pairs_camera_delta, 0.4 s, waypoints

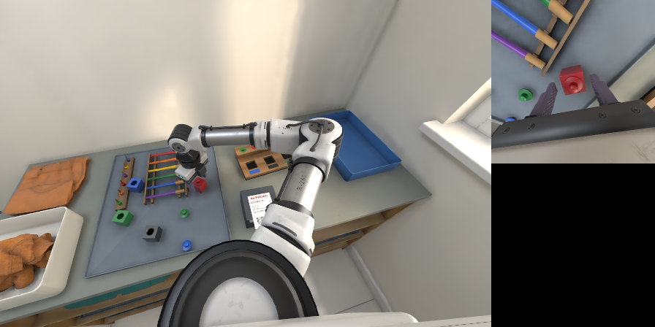R -179 68 707, 0 62 78, 47 -69 55, 62. Base. Camera 1465, 0 -63 -78

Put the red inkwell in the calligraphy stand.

position x=+0 y=+8 z=+10 rotation rx=+0.1 ry=+0.2 rz=+0.2 grip=-40
